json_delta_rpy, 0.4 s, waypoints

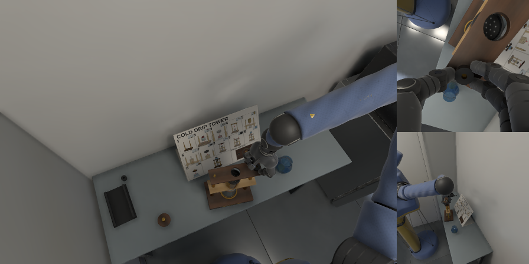R 481 -298 356, 0 0 -100, 99 12 0, 22, tips 0 -23 177, 15 21 177, -15 22 178. Base. Camera 322 87 1342, 39 -25 -89, -56 -83 -1

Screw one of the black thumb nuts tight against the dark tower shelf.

{"arm": {"position": {"x": 0.4, "y": 0.0, "z": 0.7}, "rotation": {"roll": 0.1, "pitch": 0.1, "yaw": 26.0}, "grip": 0.21, "thumb": {"thumb_x": 0.0, "thumb_y": -5.0, "thumb_z": -1.0}, "index": {"index_x": 0.0, "index_y": 5.0, "index_z": 0.0}, "middle": {"middle_x": 0.0, "middle_y": 5.6, "middle_z": 0.0}}, "base": {"forward": -0.2, "left": 0.6, "turn_left": 0.0}}
